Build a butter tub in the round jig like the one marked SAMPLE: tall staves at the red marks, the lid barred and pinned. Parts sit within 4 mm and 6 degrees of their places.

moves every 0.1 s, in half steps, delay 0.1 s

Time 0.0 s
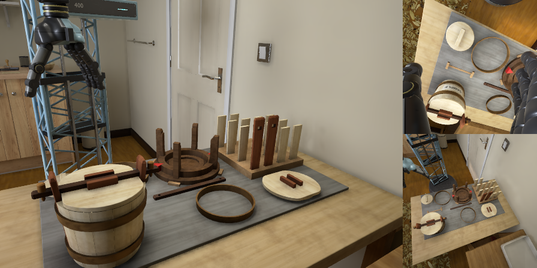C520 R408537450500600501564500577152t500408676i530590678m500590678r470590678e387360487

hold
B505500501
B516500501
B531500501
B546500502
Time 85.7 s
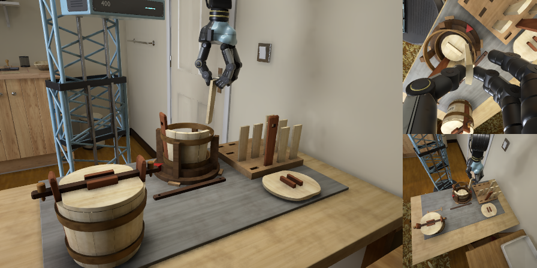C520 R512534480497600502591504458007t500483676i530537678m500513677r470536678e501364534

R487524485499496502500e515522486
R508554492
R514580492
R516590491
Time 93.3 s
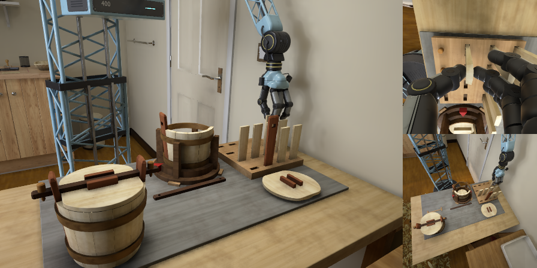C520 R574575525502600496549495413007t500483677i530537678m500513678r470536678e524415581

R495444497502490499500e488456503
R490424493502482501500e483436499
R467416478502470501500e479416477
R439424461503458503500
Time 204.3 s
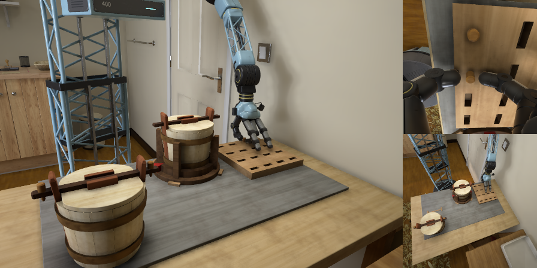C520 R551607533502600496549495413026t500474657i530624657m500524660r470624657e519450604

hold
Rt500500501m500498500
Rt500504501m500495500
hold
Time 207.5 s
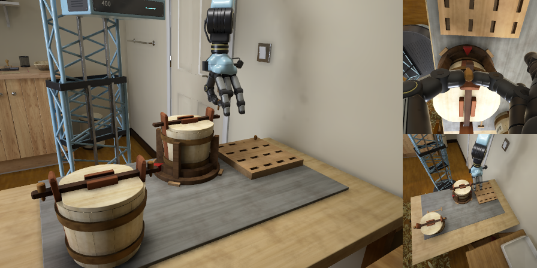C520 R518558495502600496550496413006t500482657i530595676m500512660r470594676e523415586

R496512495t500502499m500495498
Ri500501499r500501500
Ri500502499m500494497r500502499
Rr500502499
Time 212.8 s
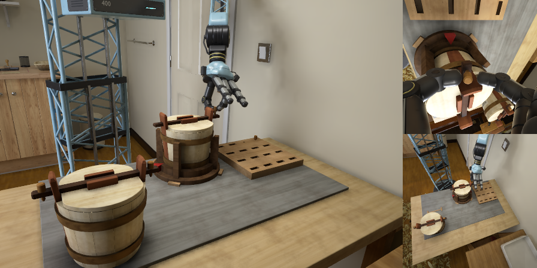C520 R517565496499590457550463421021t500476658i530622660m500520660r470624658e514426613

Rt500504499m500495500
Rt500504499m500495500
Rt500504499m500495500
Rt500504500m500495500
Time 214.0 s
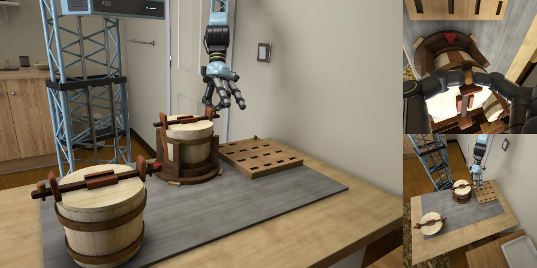C520 R517565496499590457550463421008t500481657i530611668m500513659r470610669e514426613

hold
Ri500498501r500501499
R499498498504500499500
R499498496510500497500
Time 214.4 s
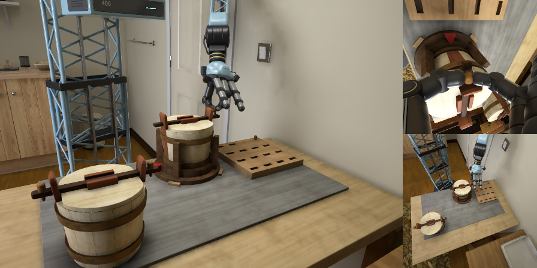C520 R517565496499590457550463421008t500481657i530606672m500512659r470605672e514426613

R498498494515500496500i500498501r500503498
R496500493521500494500i500496502
R496500493525500493500
R496498493527500492500i500496502
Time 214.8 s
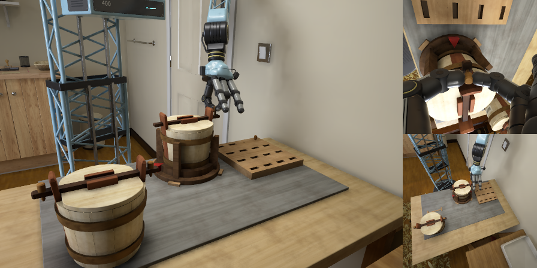C520 R517565495502595468548471417008t500481657i530604672m500512659r470604673e517424607

R498498494529500492500i500496502
R498498492527500492500
R498500492525500493500
R499500496519500495500i500497501
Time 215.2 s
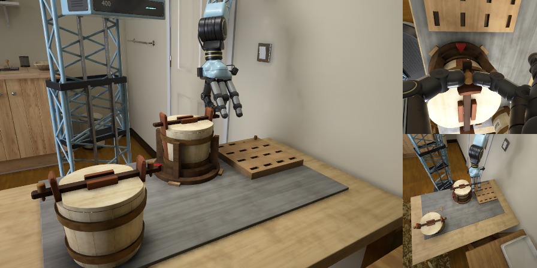C520 R517564494507599486547484413008t500481657i530600674m500512659r470604673e522420592

R499500496513500496500
R498498499508500498500
Ri500497501
hold
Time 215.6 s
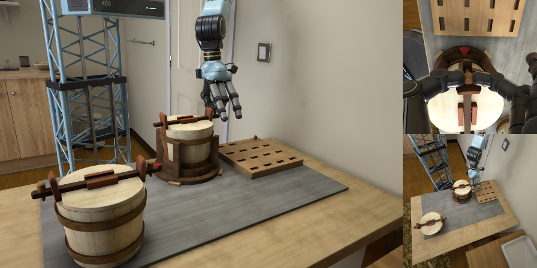C520 R517564494510599494547491412008t500481657i530597675m500512659r470604673e524418583

hold
R499508498e502510499
R499516496e503522497
R496518495
R496516495
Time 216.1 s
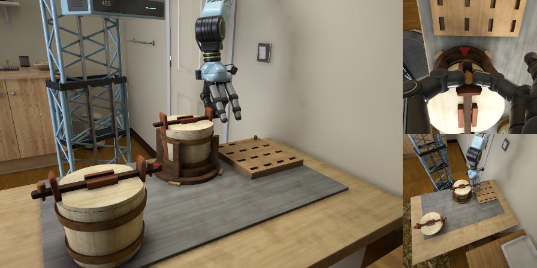C520 R516566494510599495547491412008t500481657i530595676m500512659r470604673e525420582

hold
hold
hold
hold
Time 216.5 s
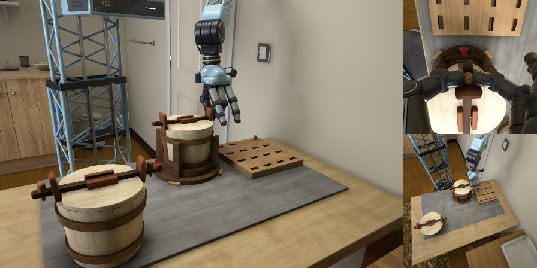C520 R516568493510599495547491412008t500481657i530595676m500513659r470604673e525421582

R498502499t500503499m500494498r500502499
Rt500500501m500499500r500501500
Rt500499500m500501500
Rr500499500
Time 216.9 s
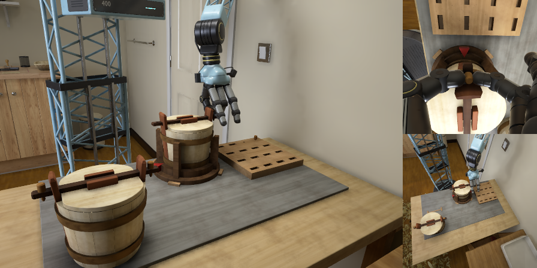C520 R516568493510599495547491412010t500481657i530595676m500514660r470605672e525421581

Rt500498500m500500499
Rt500498500i500502499m500501499r500502499
Rt500494501i500504498m500505499r500506496
Rt500490502i500515492m500510499r500516490
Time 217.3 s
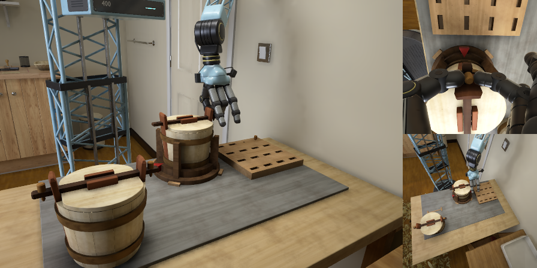C520 R516568493510599495547491412012t500480656i530595676m500515660r470600675e525422581

Rt500489503i500520488m500509500r500512492
Rt500489503i500520488m500505501r500517488
Rt500491503i500516489m500501501r500510492
Rt500500501i500510492
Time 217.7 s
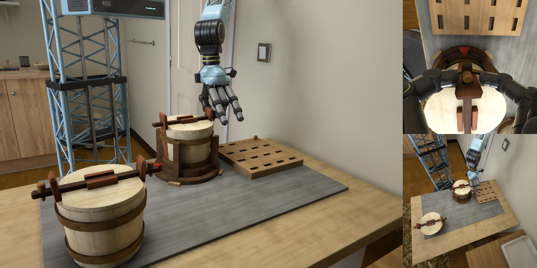C520 R516568493510599495547491412031t500470658i530617664m500524660r470614666e525422581

R502494501t500505499r500505496
R507482502t500506499i500503497r500506495
R509468504i500503497r500506495
R510458506i500503497r500505496e490462509
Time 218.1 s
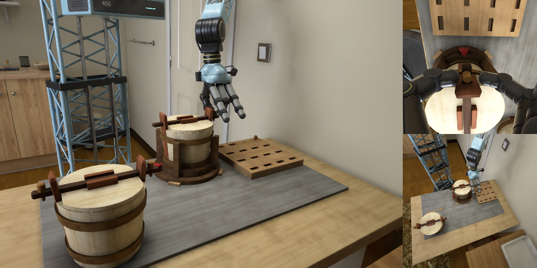C520 R517566494510599495547491412028t500473658i530620661m500524660r470618663e525420582

R513464511i500503497r500505496e488466518
R522482521e489478522
R535510536501500502500i500503497r500505496e491498527
R551536550501498504500e494516537
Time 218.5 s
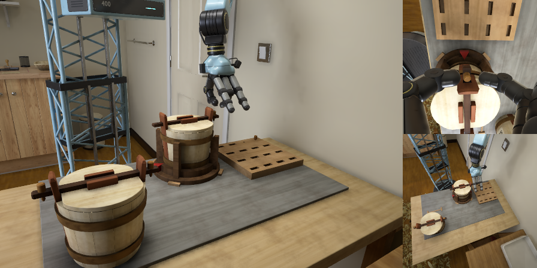C520 R521560497510599494547491412027t500474658i530619662m500524660r470622659e523414585

R563554563501498504500i500503497e494530539
R571562569i500507494r500502498e494534539
R575564575501500502500i500507494e493538541
R575564575501498502500e494542537
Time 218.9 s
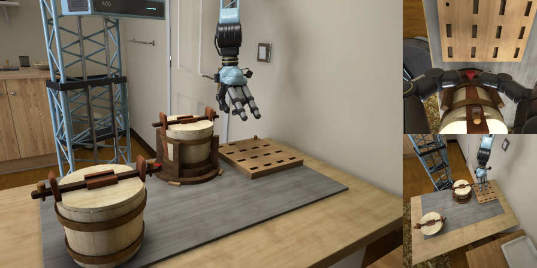C520 R534571510507600495548492412027t500474658i530620661m500524660r470623659e521418592

R575566575501498502500e495546533
R575566575501498502500e495550528
R574564573501500502500e495554526
R574564573501500502500e493556527
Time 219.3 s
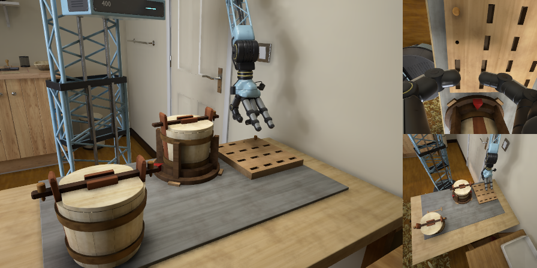C520 R550585525504600496549494413027t500474658i530625657m500524660r470623659e520428599

R568560566e492556525
R558550559500498500500e493552521
R540540541e494542514
R520534521
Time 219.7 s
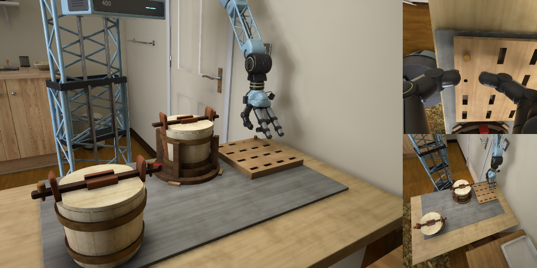C520 R563597539502600496549495413027t500474658i530625657m500524660r470623659e519440605

R505522505
hold
hold
R500498500
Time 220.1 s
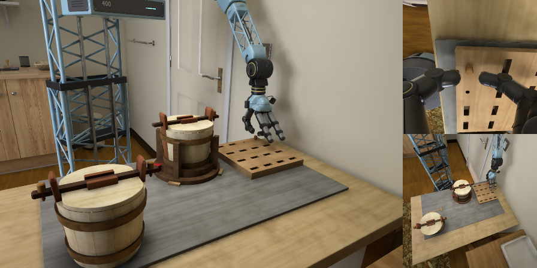C520 R564601540503600496549495413027t500474658i530625657m500524660r470623659e519445605

hold
R500504500
R499510498501500502500
R499520498
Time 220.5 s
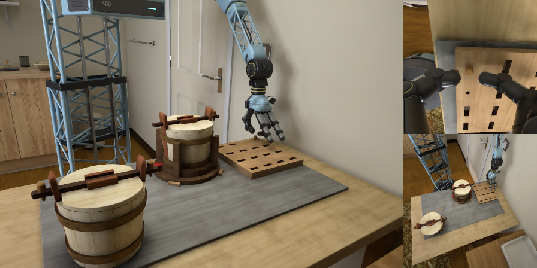C520 R565602540503600496549495413027t500474658i530625657m500524660r470623659e519445605

R500526500
R500526500
R500522500
R500514500
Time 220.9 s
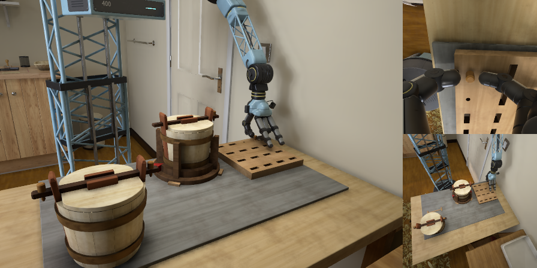C520 R565607540502600496549495413027t500474658i530625657m500524660r470623659e519449603

hold
hold
Rt500502501m500497500r500502498
Rt500503501m500495500
Rm500495500
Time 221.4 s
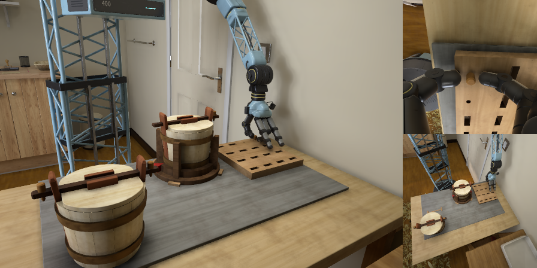C520 R565608541502600496549496413025t500475656i530625657m500523660r470623659e519450603

Rt500503501m500495500
R501504496t500503501m500495500
Rm500495500
Rt500503501m500495500
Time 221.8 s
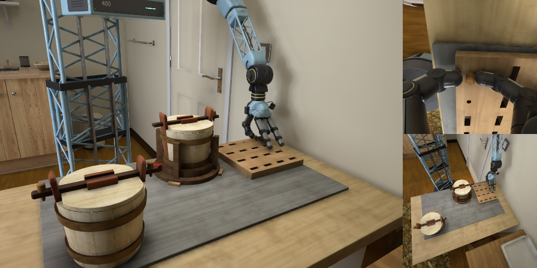C520 R565608541502600496549496413017t500477657i530625657m500517660r470622659e519449603

Rt500503501m500498500
Rt500503501m500501500
Rt500499501m500498499
Rt500502499i500498502m500493496r500500499
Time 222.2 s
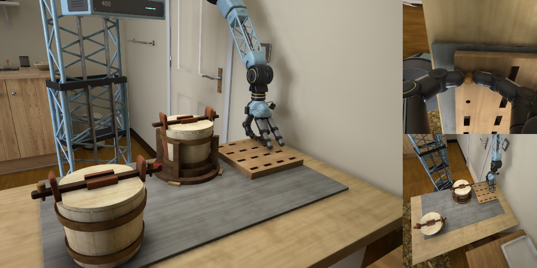C520 R565608540502600496549496413012t500480657i530625657m500515660r470622659e519449602

Rt500504498i500494505m500488494r500496503
R499498498t500505498i500491508m500488494r500493506e496502507
R498484499t500506499i500491507r500493505e495490512
R498468501t500506498i500492506m500489495r500495504e497476511
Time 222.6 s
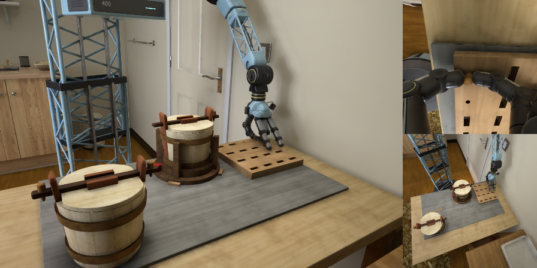C520 R565608540502600496549496413009t500480656i530620661m500513659r470615665e519450603

R498454499t500504499i500492506m500493497r500495503e497462511
R497434497t500502500i500492505m500495498r500494504e496446516
R494412493i500493505r500496503e494430514
R482394486i500496502m500494497r500496503e490414515
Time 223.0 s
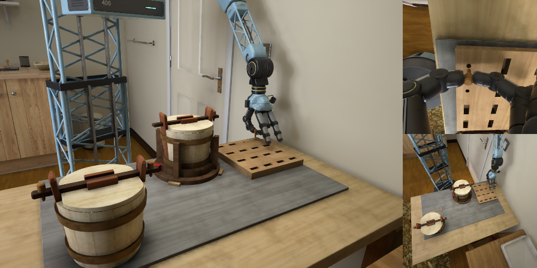C520 R565598540502600496549495413009t500480657i530610669m500513660r470609670e519442605

R470382475t500503499i500496502m500493496r500498501e487402512
R450388462t500504498i500498501m500492495r500501499e488406501
R434400448t500505498i500496502m500491495e490414493
R420416437i500495502m500490494e494422479
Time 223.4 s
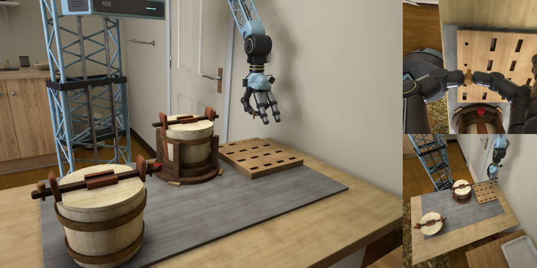C520 R559576536503600496549495413010t500480657i530604672m500513660r470603673e516423607

R412430431t500506498i500496502m500489494e498434469
R404444425i500496502r500505497e503448460
R399458422i500495502m500488494e508460454
R398468418i500496502e513472449
